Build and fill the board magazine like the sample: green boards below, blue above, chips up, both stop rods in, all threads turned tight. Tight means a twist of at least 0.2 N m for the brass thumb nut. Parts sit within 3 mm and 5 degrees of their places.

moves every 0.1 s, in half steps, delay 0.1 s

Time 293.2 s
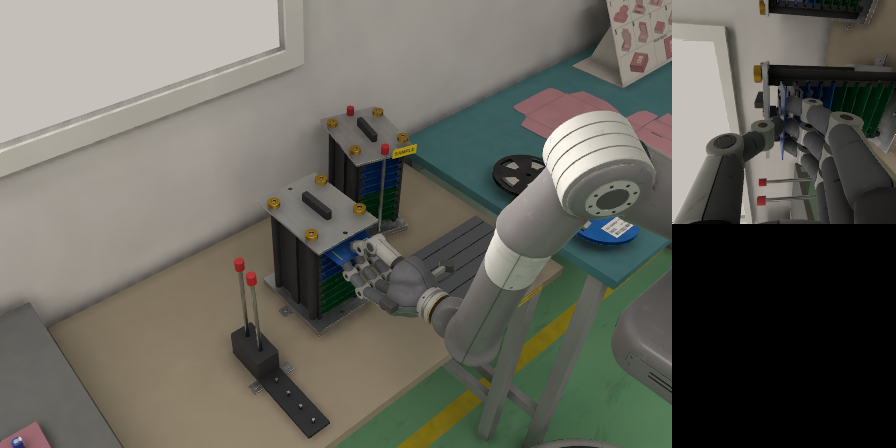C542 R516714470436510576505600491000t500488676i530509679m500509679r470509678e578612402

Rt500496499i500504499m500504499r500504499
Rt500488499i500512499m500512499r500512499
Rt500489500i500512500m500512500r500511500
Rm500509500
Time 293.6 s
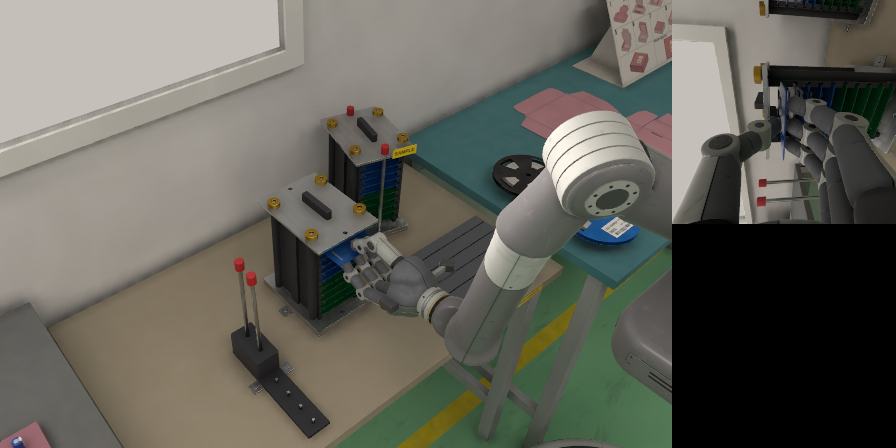C542 R516714471436510576505600491008t500483675i530514678m500514678r470515678e578612402

hold
Rm500501500
hold
hold
R511500490
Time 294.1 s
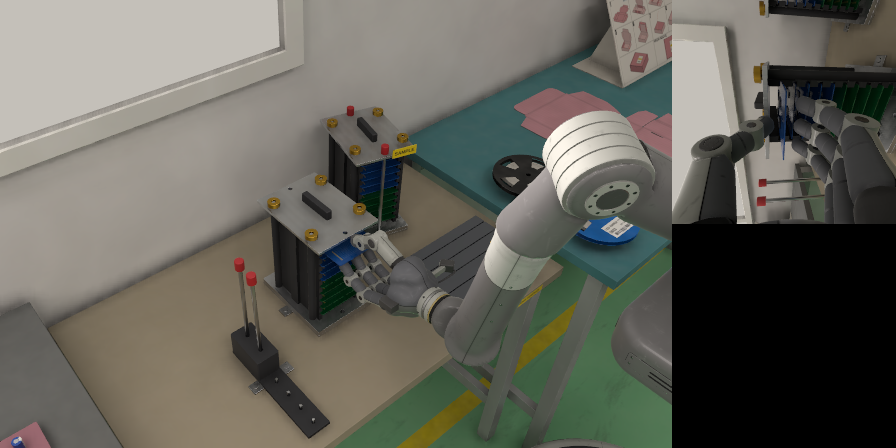C542 R516714470436510576505600491025t500475676i530523678m500523678r470523678e578612402

R519500479
R522504474503500502500
R519512476507500504500
R508528486515500511500
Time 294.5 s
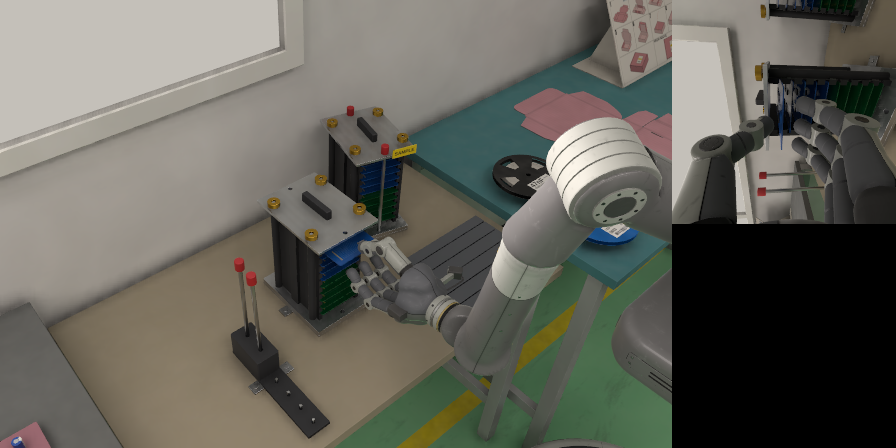C542 R520715466436508576504600493025t500475676i530523678m500523678r470523678e579612399

R498538496521500515500
R489530507516500512500
R483514518
R478504529500500500500e492510509
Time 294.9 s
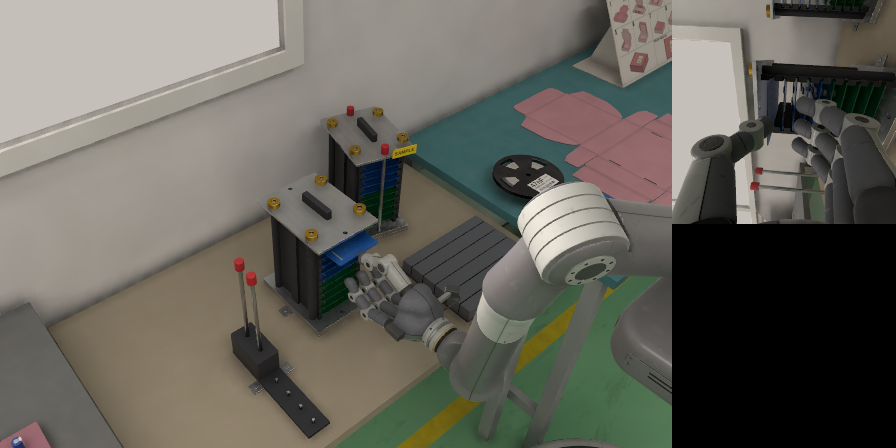C542 R518721466436494576496600504025t500475676i530523678m500523678r470523678e573629391

R474502533e495508504
R472500532e495508504
R477498528e495504513
R485498521
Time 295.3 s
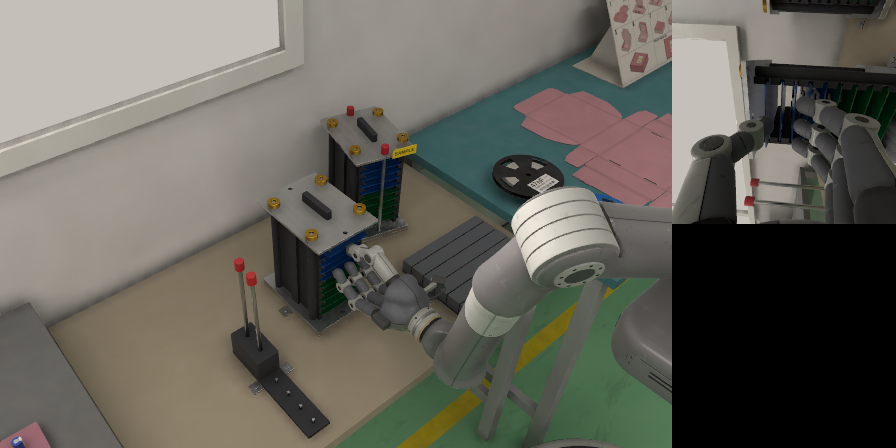C542 R513721473436494576496600504025t500475676i530523678m500523678r470523678e571631392

R490500513
R494500506
R498500503
hold
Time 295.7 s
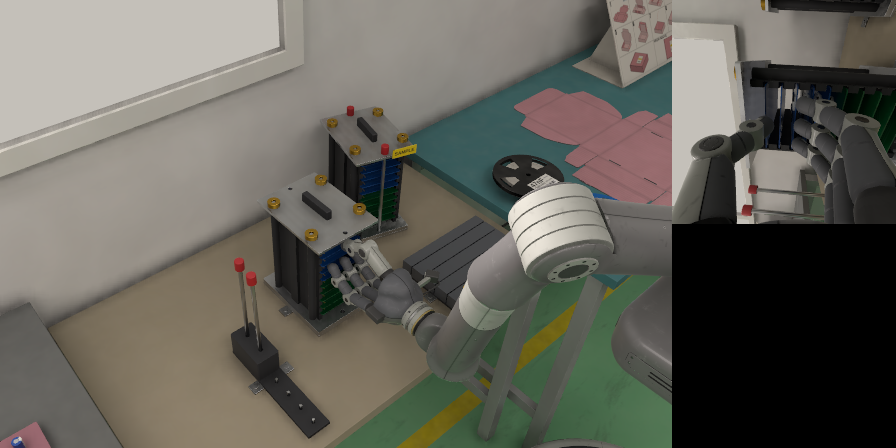C542 R511721475436494576496600504025t500475676i530523678m500523678r470523678e570632394

hold
R500500500
hold
R503500499
R512498488
R522494474
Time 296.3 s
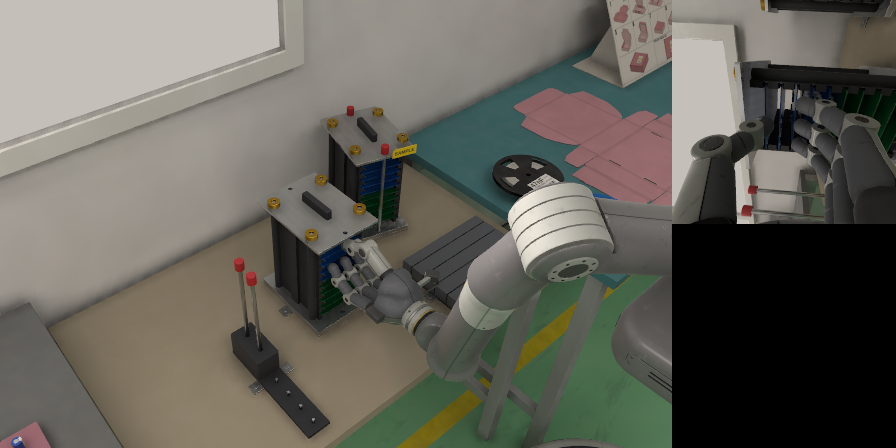C542 R511721475436494576496600504025t500475676i530523678m500523678r470523678e570632394

R539488465494506503500
R553482464484516507500t500498500i500503500m500503500r500503500
R562472481470530515500
R567462500458544520500t500498500m500502500
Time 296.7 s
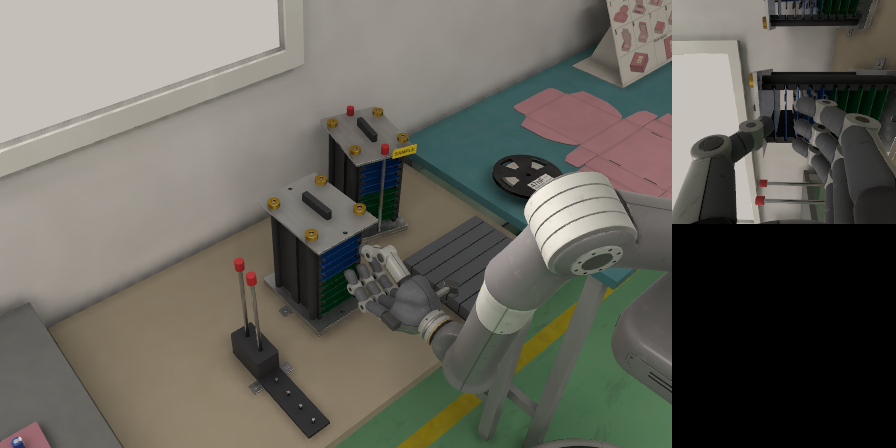C542 R521718468442499582493600496027t500474676i530524678m500524678r470524678e574625391

R568458514452550523500
R569460517451554525500
R566462518454556524500
R563466518454558524500
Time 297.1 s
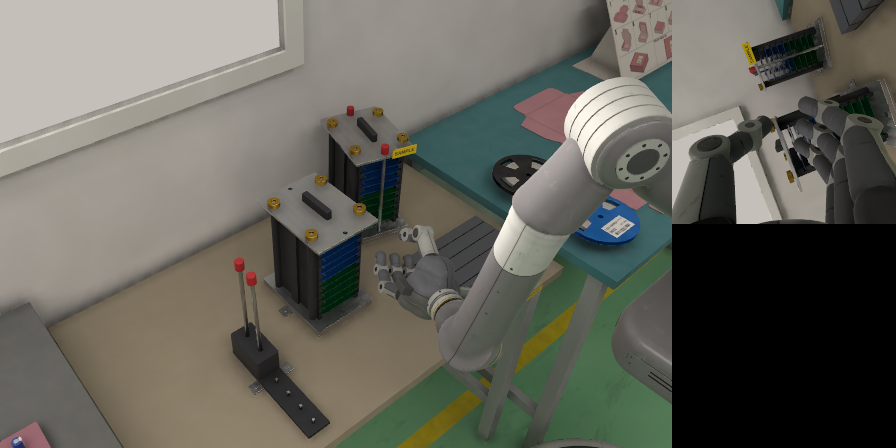C542 R537710471474523594469590469029t500473676i530526678m500525678r470526678e584603405

R560472521458560524500
R557476522461562523500
R555480521461564523500
R554482522464566525500
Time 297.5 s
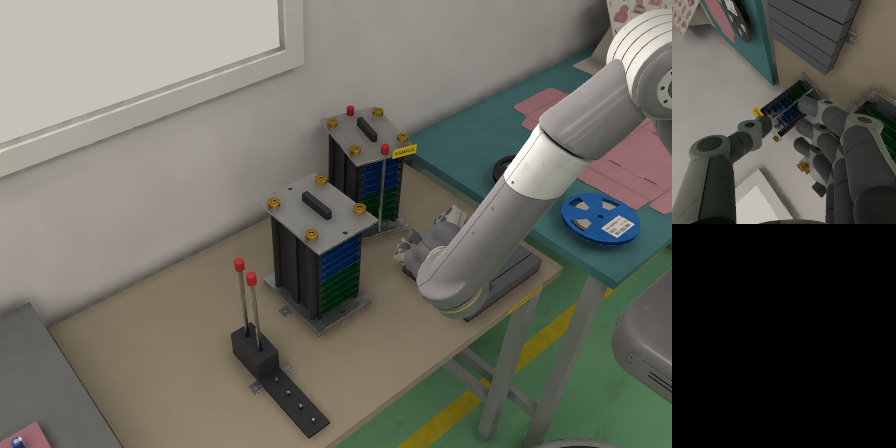C542 R551705475508550586438571465029t500473676i530526678m500525678r470526678e597589419

R553488524467566525500
R550492525469566526500
R548496526472566528500
R548500526473568531500
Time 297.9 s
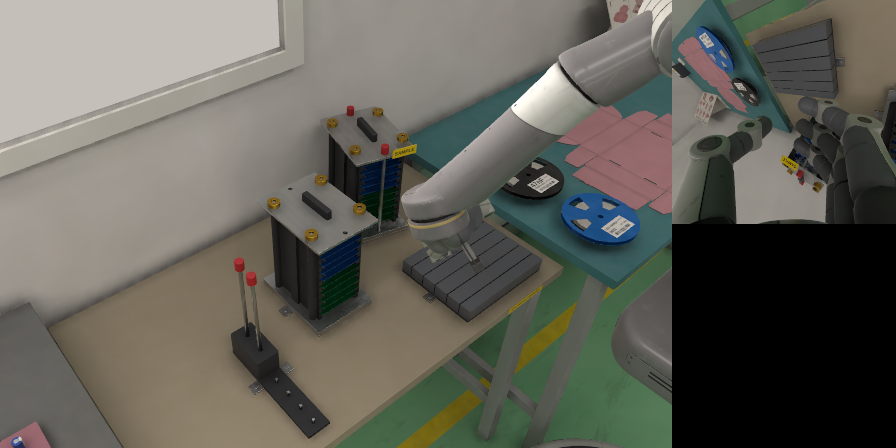C542 R563703479533572561414550488029t500473676i530526678m500525678r470526678e606582430

R546504524476566533500
R545508526478564534500
R543512525479564536500
R541516524480562539500
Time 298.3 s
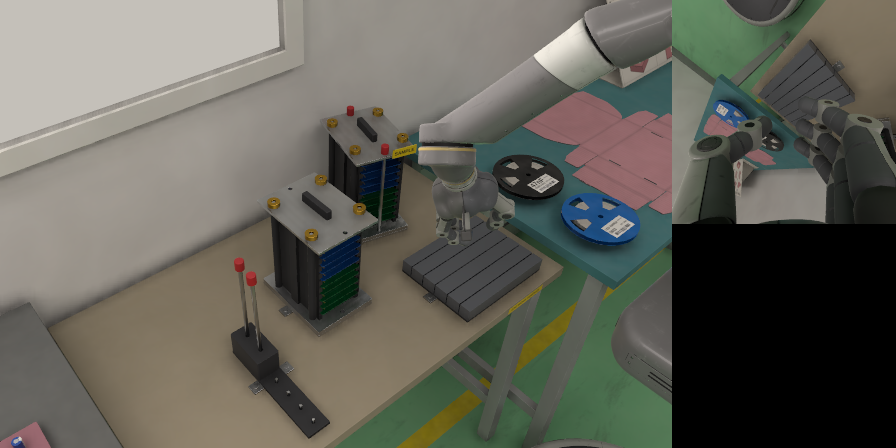C542 R573705483535589530408528526029t500472676i530526678m500525678r470526678e616578439

R540520523482560543500
R536522521485558542500
R531518518488550537500
R526516515491540532500
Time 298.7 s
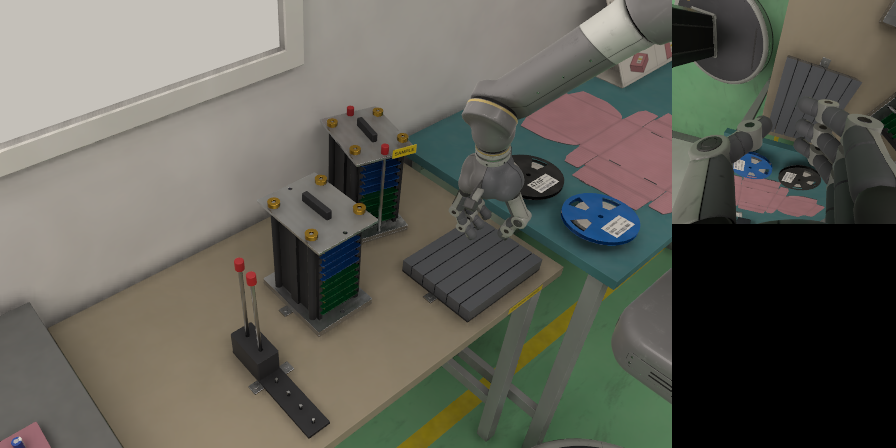C542 R581710487514599506423507563029t500472676i530526678m500525678r470526678e629574443

R520512509494528522500
R513506505495518513500
R505502503
R501500503499502502500
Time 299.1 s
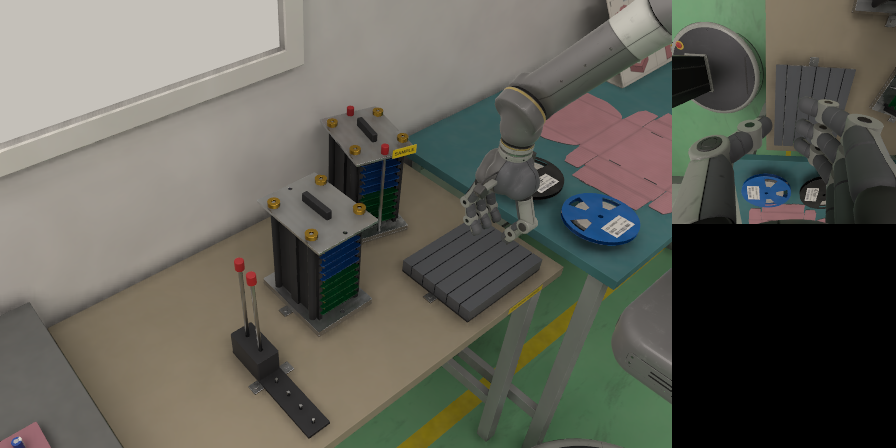C542 R584712489500600500436500577029t500472676i530526678m500525678r470526678e635572444

R500500500
hold
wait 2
R500498500
R500490500e502490504
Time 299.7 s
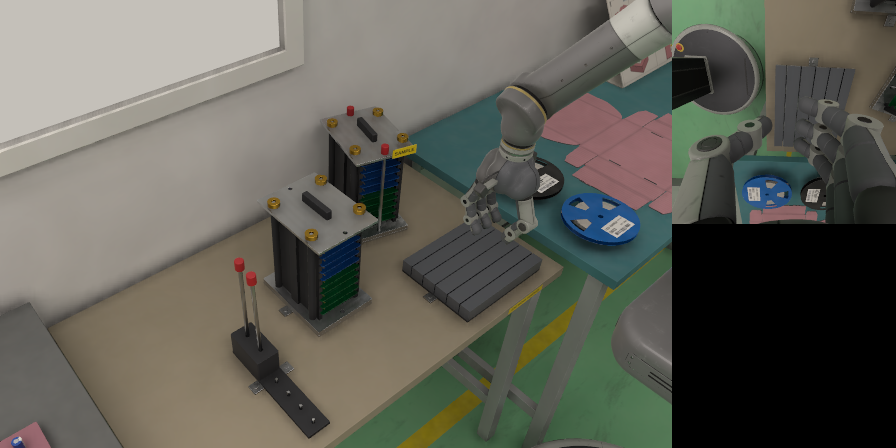C542 R584712489499600500436500577029t500472676i530526678m500525678r470526678e636572444

R500476500e502476504
R500466500e501464503
R500458500e501458498
R500448500e506456494
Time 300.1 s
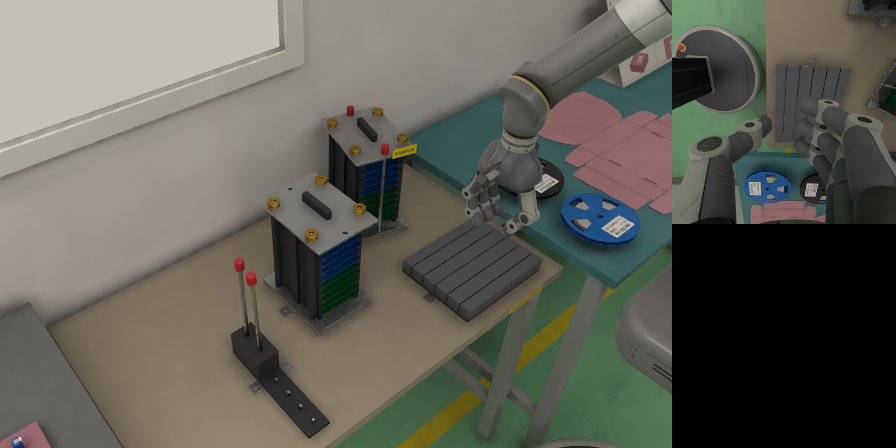C542 R584706489499600500436499577029t500472676i530526678m500525678r470526678e636567444

R500448500e506458494
R502460501e500460500
R500462500e499460502
R500462500e499460502
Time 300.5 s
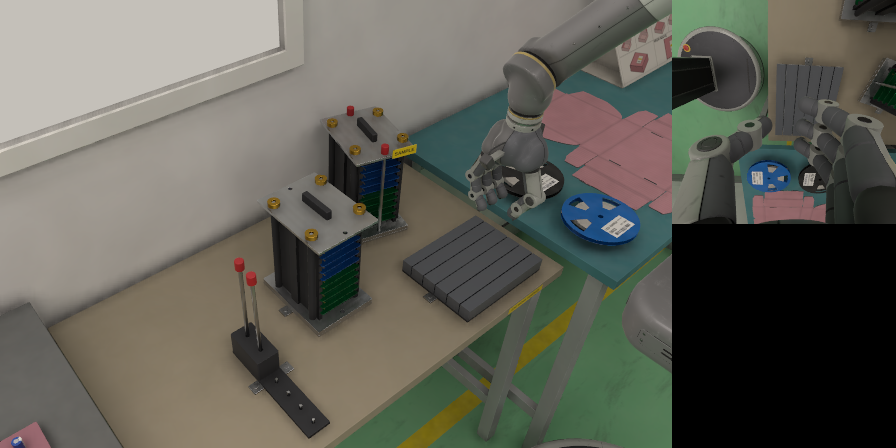C542 R584696489499600500436499577029t500472676i530526678m500525678r470526678e637558443

R500460500e500460500
R500460500e500460500
R500462500e499460502
R500460500e500458500
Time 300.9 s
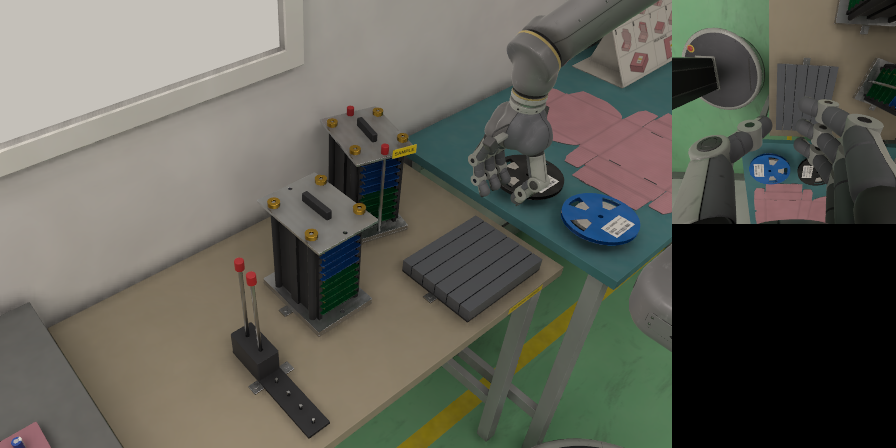C542 R584687489499600500436499577029t500472676i530526678m500525678r470526678e637549443

R500458500e500460500
R500460500e500460500
R500462500e499460502
R500462500e500460500
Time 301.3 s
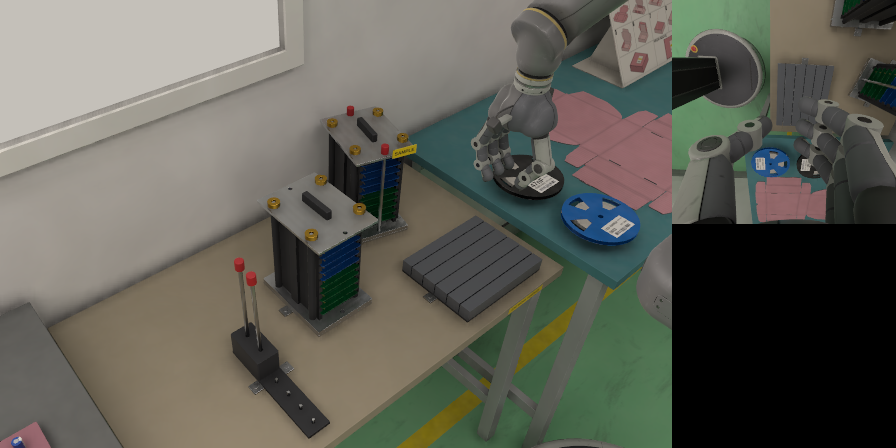C542 R584678489499600500436499577029t500472676i530526678m500525678r470526678e637540443

R500462500e500462500
R500464500e500462500
R500470500e495464504
R500480500e493470508
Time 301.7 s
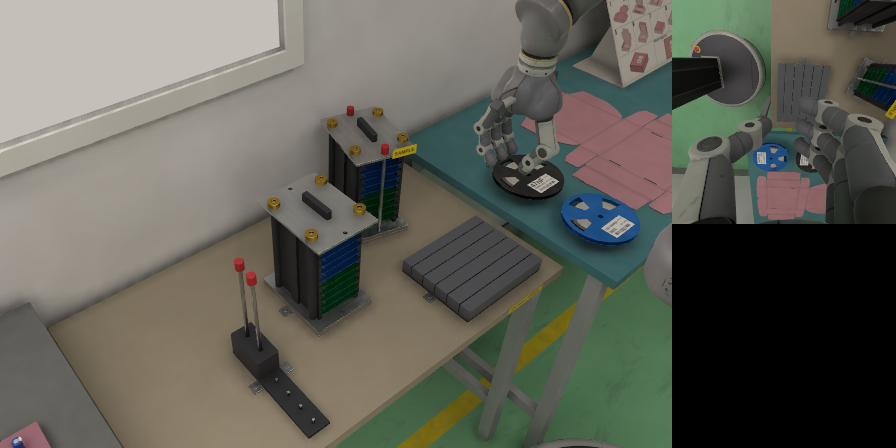C542 R584670489499600500436499577029t500472676i530526678m500525678r470526678e637531443

hold
hold
hold
hold
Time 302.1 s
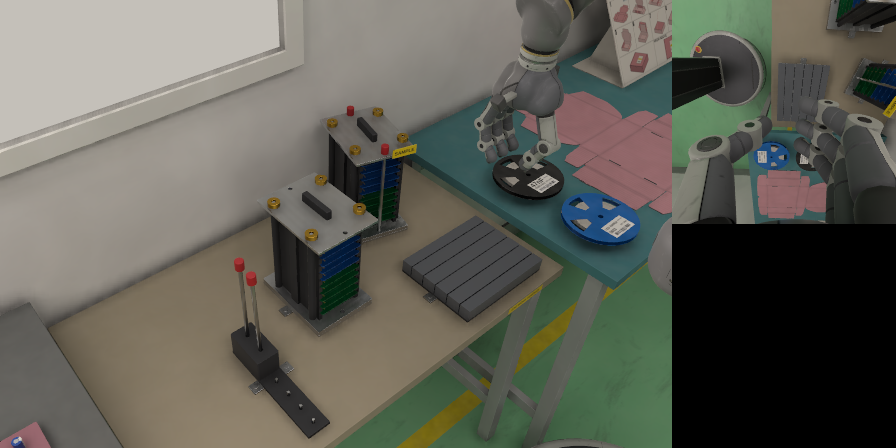C542 R584668489500600500436500577029t500472676i530526678m500525678r470526678e636528445

hold
hold
B500500506
B500500515
B500500526
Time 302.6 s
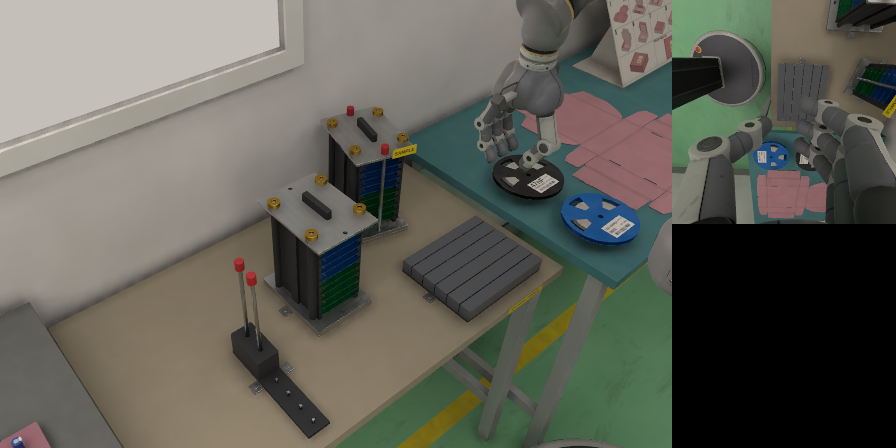C542 R583668489499600500436500577029t500472676i530526678m500525678r470526678e636528444

B500500537
B500500547
R499498497 B500500555
B500500561
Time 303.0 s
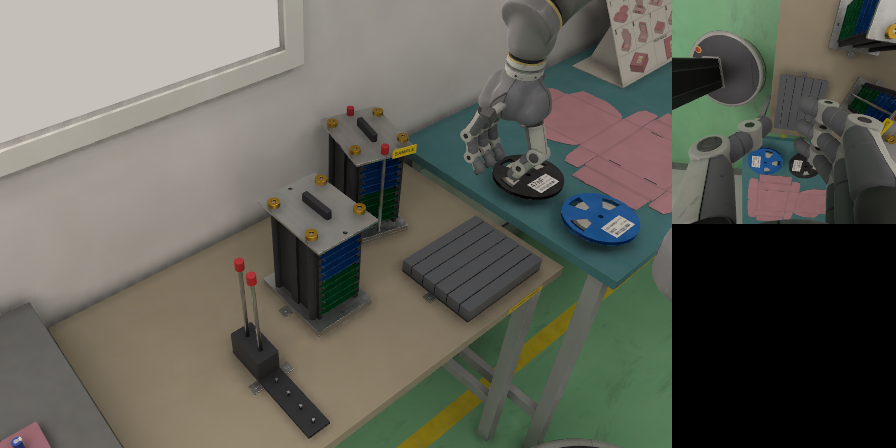C542 R575668479499600500428500569029t500472676i530526678m500525678r470526678e632528440

B500500567
R500500500 B500500573
B500500576
R500500500500498500500 B500500577
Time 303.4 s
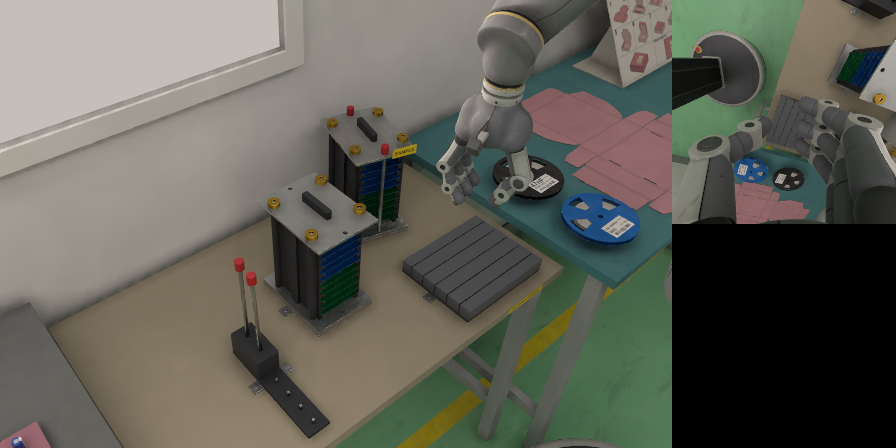C542 R563668458500600500415500553029t500472676i530526678m500525678r470526678e626527432

B500500577
B500500577
B500500574
B500500569
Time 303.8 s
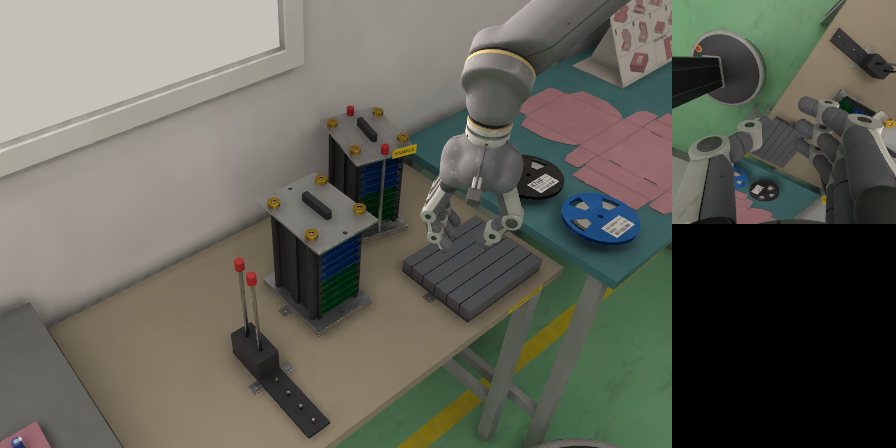C542 R554668432500600500405500531029t500472676i530526678m500525678r470526678e622528422

B500500563
B500500556
B500500548
B500500538
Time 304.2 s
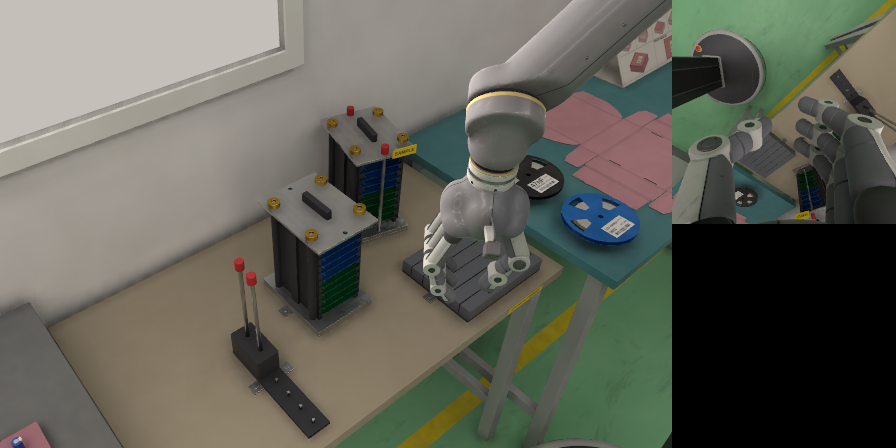C542 R551668409500600500401500511029t500472676i530526678m500525678r470526678e620528412

B500500528
B500500518
R501500503 B500500508
R500500504500502500500 B507500499
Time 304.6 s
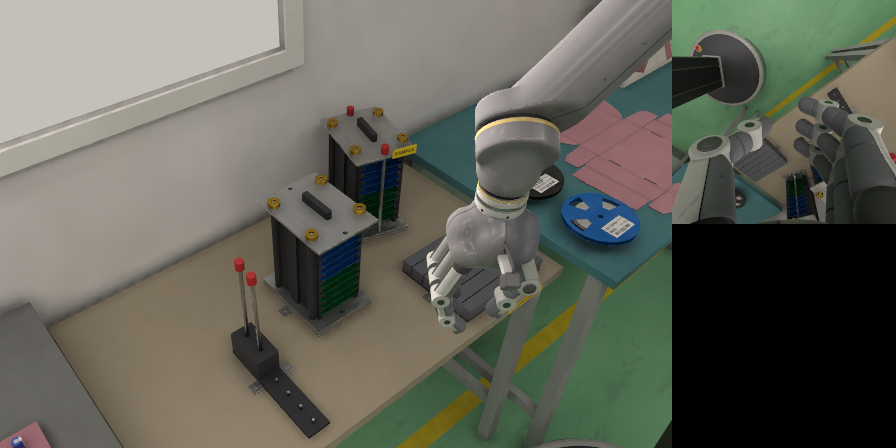C542 R552668398500600500400500502029t500472676i530526678m500525678r470526678e620528408

B521500491
B536500485
B547499481
B553499478
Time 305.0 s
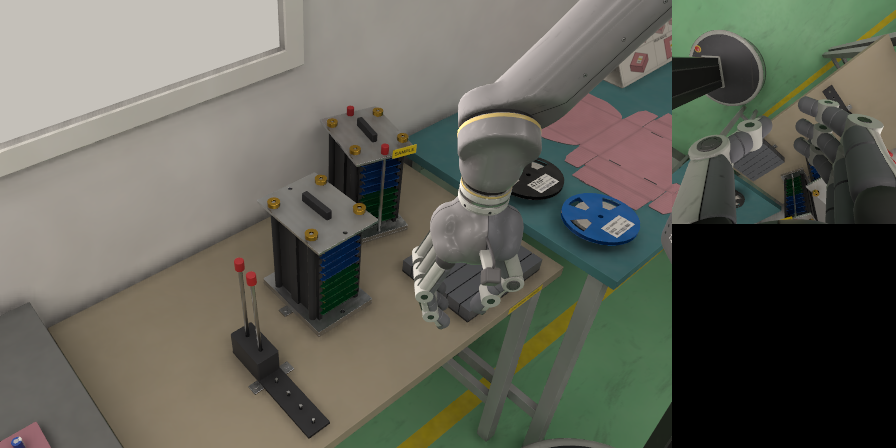C542 R544668401499600500400499505029t500472676i530526678m500525678r470526678e611527409

B555499479
B552499480
B544499483
B531499488
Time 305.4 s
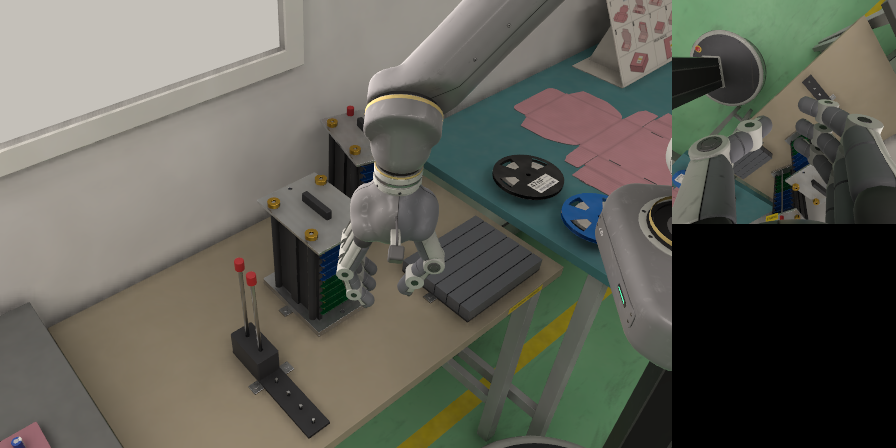C542 R519668410500600500401500511029t500472676i530526678m500525678r470526678e588528414

R505496499 B516500494
hold
hold
hold
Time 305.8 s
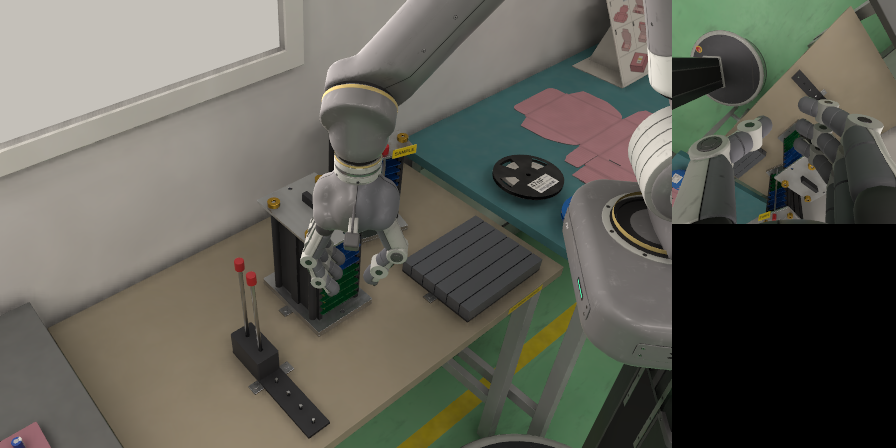C542 R510668414500600500401500514029t500472676i530526678m500525678r470526678e579528416

hold
hold
hold
R499500502
